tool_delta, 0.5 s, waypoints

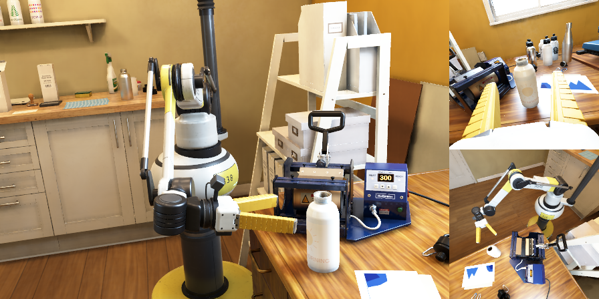R 108 422 901, 97 14 19, 19 0 -98, 111. Camera 574, -2 28 96, 100 7 0

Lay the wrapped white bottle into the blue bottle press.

R473500504
